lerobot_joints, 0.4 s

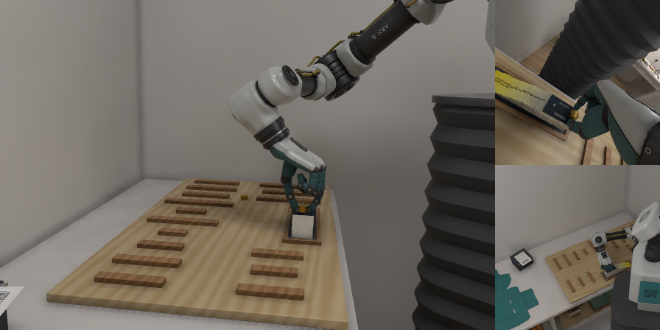R joints -16 55 115 88 -100 -104, 217 -342 89, -1 1 -100, -61 79 2, 12, tips 16 28 124, 16 65 126, 7 45 70, -10 42 62, -21 41 56. Torso joints 443. Base. Camera 907 210 341, -68 -71 -20, -72 69 2
{"j1.pos": -16.0, "j2.pos": 54.6, "j3.pos": 115.4, "j4.pos": 88.0, "j5.pos": -100.0, "j6.pos": -104.4, "grip.pos": 12, "thumb_x.pos": 15.9, "thumb_y.pos": 28.4, "thumb_z.pos": 124.2, "index_x.pos": 15.6, "index_y.pos": 64.8, "index_z.pos": 125.6, "middle_x.pos": 6.5, "middle_y.pos": 45.0, "middle_z.pos": 69.6, "ring_x.pos": -9.8, "ring_y.pos": 42.3, "ring_z.pos": 61.7, "little_x.pos": -21.1, "little_y.pos": 40.7, "little_z.pos": 55.7, "t1.pos": 442.5, "forward.pos": 0.0, "left.pos": 0.0, "turn_left.pos": 0.0}

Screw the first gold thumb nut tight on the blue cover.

{"j1.pos": -16.0, "j2.pos": 54.5, "j3.pos": 115.3, "j4.pos": 87.9, "j5.pos": -100.1, "j6.pos": -104.4, "grip.pos": 1, "thumb_x.pos": 0.9, "thumb_y.pos": 36.6, "thumb_z.pos": 124.2, "index_x.pos": 29.3, "index_y.pos": 57.3, "index_z.pos": 125.8, "middle_x.pos": 6.5, "middle_y.pos": 44.9, "middle_z.pos": 69.6, "ring_x.pos": -9.9, "ring_y.pos": 42.2, "ring_z.pos": 60.9, "little_x.pos": -20.8, "little_y.pos": 40.8, "little_z.pos": 55.8, "t1.pos": 442.5, "forward.pos": 0.2, "left.pos": 0.0, "turn_left.pos": 0.0}
